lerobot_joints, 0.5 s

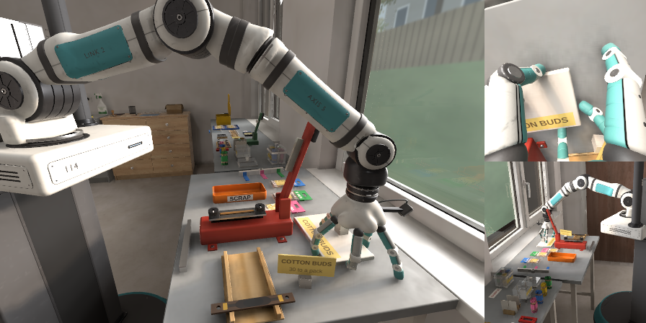R joints -9 67 63 1 51 140, 728 106 13, -1 1 -100, -67 -74 0, 98, tips 0 -62 146, 90 -29 145, 18 28 143, -50 58 145, -102 -34 137. Torso joints 653. Base. Camera 598 -366 386, -24 92 -32, 97 25 -2
{"j1.pos": -8.6, "j2.pos": 66.5, "j3.pos": 62.5, "j4.pos": 1.1, "j5.pos": 51.4, "j6.pos": 140.2, "grip.pos": 62, "thumb_x.pos": 0.0, "thumb_y.pos": -61.8, "thumb_z.pos": 146.3, "index_x.pos": 89.6, "index_y.pos": -29.4, "index_z.pos": 145.1, "middle_x.pos": 18.3, "middle_y.pos": 27.8, "middle_z.pos": 142.6, "ring_x.pos": -50.2, "ring_y.pos": 57.6, "ring_z.pos": 145.2, "little_x.pos": -102.4, "little_y.pos": -33.8, "little_z.pos": 137.5, "t1.pos": 653.4, "forward.pos": 0.0, "left.pos": 0.0, "turn_left.pos": 0.0}

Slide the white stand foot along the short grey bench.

{"j1.pos": -6.9, "j2.pos": 72.2, "j3.pos": 51.2, "j4.pos": 0.2, "j5.pos": 56.5, "j6.pos": 129.8, "grip.pos": 53, "thumb_x.pos": 0.0, "thumb_y.pos": -35.7, "thumb_z.pos": 142.4, "index_x.pos": 89.1, "index_y.pos": -28.5, "index_z.pos": 145.0, "middle_x.pos": 19.5, "middle_y.pos": 26.7, "middle_z.pos": 142.8, "ring_x.pos": -19.3, "ring_y.pos": 27.4, "ring_z.pos": 142.5, "little_x.pos": -96.0, "little_y.pos": -31.5, "little_z.pos": 141.7, "t1.pos": 653.2, "forward.pos": 0.2, "left.pos": -0.1, "turn_left.pos": -0.1}
